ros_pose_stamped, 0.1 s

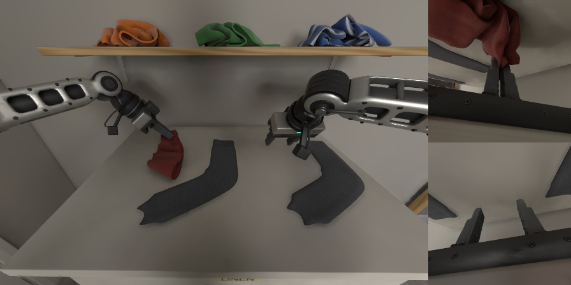R 521 -197 879, 57 -1 -82, 1 100 0, 55. L 578 152 872, 28 -55 -79, 92 40 4, 5. Base. Head 0 32. Camera 130 0 1119, 85 0 -53, 0 -100 0
right_pose: {position: {x: 0.5214, y: -0.1968, z: 0.8789}, orientation: {x: 0.002, y: 0.954, z: -0.003, w: 0.300}}
right_gripper: {position: 0.0548}
left_pose: {position: {x: 0.5782, y: 0.1523, z: 0.8724}, orientation: {x: 0.526, y: 0.786, z: -0.161, w: 0.283}}
left_gripper: {position: 0.0046}
base: {forward: 0.0000, left: 0.0000, turn_left: 0.000}
head: {pan: -0.001, tilt: 0.560}

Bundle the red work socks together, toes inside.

right_pose: {position: {x: 0.5213, y: -0.1969, z: 0.8788}, orientation: {x: 0.002, y: 0.954, z: -0.003, w: 0.301}}
left_pose: {position: {x: 0.5629, y: 0.1523, z: 0.8766}, orientation: {x: 0.519, y: 0.789, z: -0.144, w: 0.296}}
